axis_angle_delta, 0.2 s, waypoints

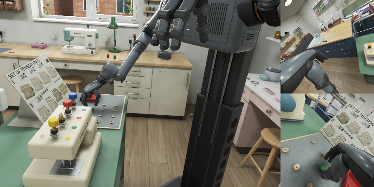R 383 -477 53, 1 0 -100, 93 -37 1, 37, tips 17 20 124, 26 73 125, 6 74 125, -13 40 66. L 548 258 542, 0 0 -100, -100 0 0, 96, tips 17 13 122, 29 -106 123, 6 -107 125, -18 -107 121. Camera 858 515 597, -59 -70 -40, -78 62 6

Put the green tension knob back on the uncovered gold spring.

right position: 0.0 -0.2 -1.5; gripper: 3.6; thumb: 0.0 0.1 0.0; index: 0.0 -0.1 0.0; middle: 0.0 -0.1 0.0; ring: 0.0 0.0 0.0
left position: 0.0 0.0 0.0; rotation: -0.07 0.18 -0.98 0.1
